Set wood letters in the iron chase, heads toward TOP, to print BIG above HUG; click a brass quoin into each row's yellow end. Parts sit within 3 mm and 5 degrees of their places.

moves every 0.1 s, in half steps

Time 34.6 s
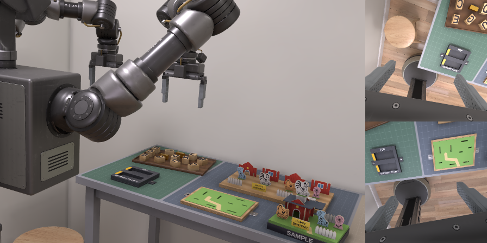C513 R504559565500600500591500459110e518487504 L433561627500600500591500459110e377492595

hold
R500496500 L500496500
R500488500e500488500 L500488500e500488500
R500478500e500476500 L500478500e498476501
R499466498e503466501 L500466500e499464503
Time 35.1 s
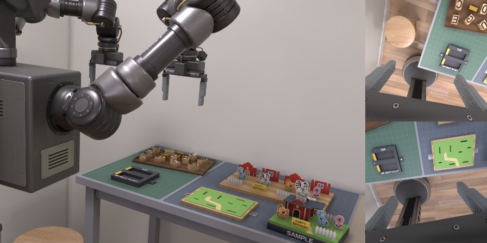C513 R504556565500600500591500459110e517485504 L434559627500600500591500459110e377489595

R499456498e500458500 L497456499e500458500
R500446500e496452501 L499446498e502452496
R500444500e494450499 L500444500e503452493
R498450501e497454499 L500450500e502454496
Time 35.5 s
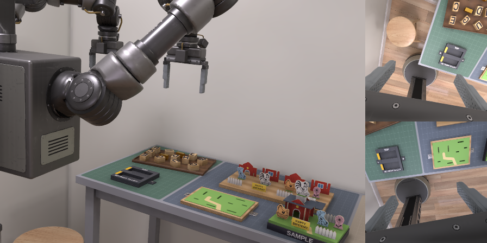C513 R504546565500600500591500459110e517476504 L434548627500600500591500459110e377480595

R498456501e500456500 L500456500e500456500
R500458500e500456500 L500458500e498456501
R500456500e499456498 L500456500e500456500
R499454498e499456498 L498454501e500456500
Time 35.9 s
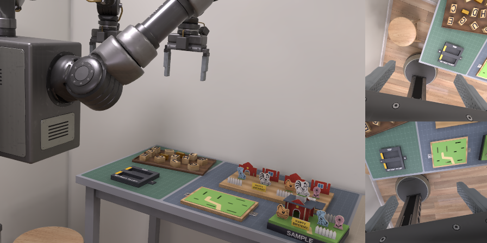C513 R504537566500600500591500459110e517466504 L434539627500600500591500459110e377471594

R499456498e500458500 L499456498e500458500
R499458498e500458500 L499458498e500458500
R500460500e500460500 L500460500e498458501
R500458500e500458500 L500458500e500458500
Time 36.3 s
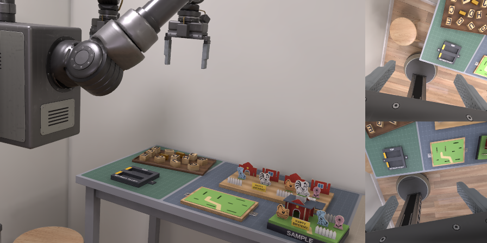C513 R504528565500600500591500459110e517458504 L433530627500600500591500459110e377462594

R500458500e500458500 L500458500e500458500
R498458501e500458500 L500458500e500458500
R498456501e500456500 L500458500e500458500
R500458500e500458500 L500458500e499458503
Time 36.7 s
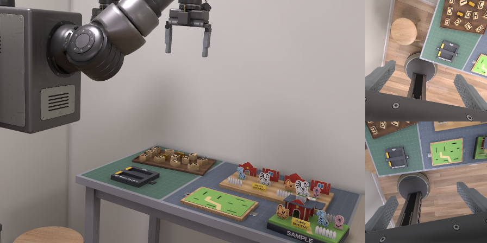C513 R504519565500600500591500459110e517449504 L434522627500600500591500459110e377453594

R500458500e500458500 L500456500e498456501
R500458500e502458499 L498458501e498456501
R500462500e503460501 L500462500e498458504
R499472498e507466500 L499472498e497464509
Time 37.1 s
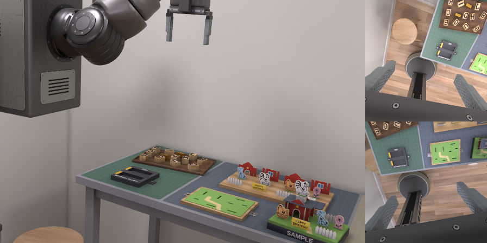C513 R504510565500600500591500459110e517440504 L433513627500600500591500459110e377444595

R499484498e506480501 L499484498e497478507
R500494500
hold
hold
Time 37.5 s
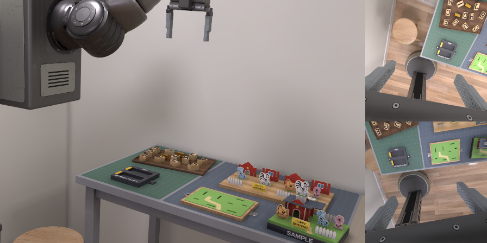C513 R504509565500600500591500459110e518438504 L433511627500600500591500459110e377442596

hold
hold
B500500498
B501500492
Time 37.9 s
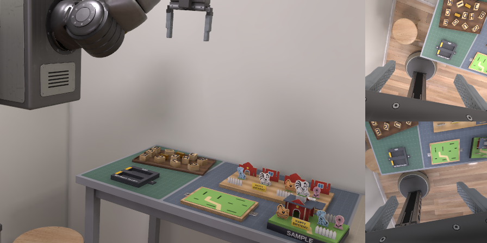C513 R504509565500600500591500459110e518437504 L434511627500600500591500459110e377442596

B503500482
B506500470
L504500499 B508500460
R506502498 L507500500 B509500451
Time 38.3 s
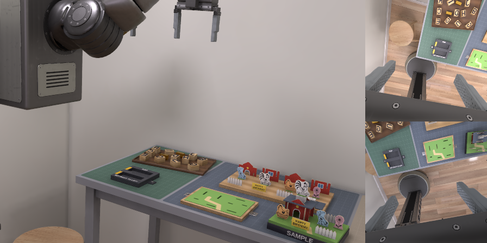C513 R511509556500600500587500451110e519437496 L446511624500600500587500451110e385442598

B510499443
R502500496 B512499436
R499498496 L499498496 B513499429
B514499424
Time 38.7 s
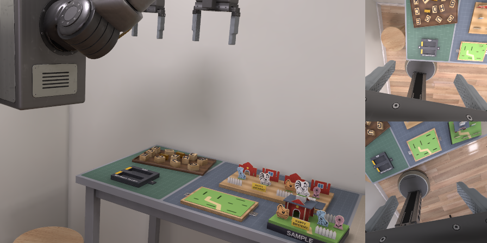C513 R523509535500600500576500435110e519438476 L473511615500600500576500435110e406442600

L501500498 B514499420
B515499417
B515499416
R499498497 B516499416
